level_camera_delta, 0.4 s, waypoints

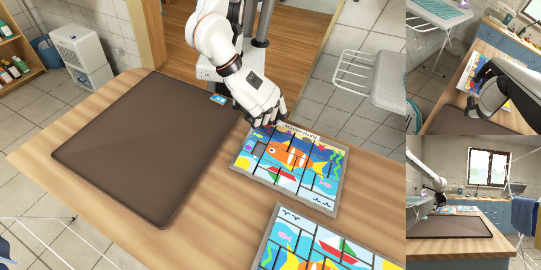R 162 484 459, 10 99 13, 84 -2 -54, 31, tips 22 30 158, 23 103 159, 9 62 105, -14 57 94, -31 55 84. Base. Camera 526, 0 78 63, 100 0 0

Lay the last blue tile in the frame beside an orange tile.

R407507605502504501500t500500500i500500500m500500500r500500500l500500500 B500500500
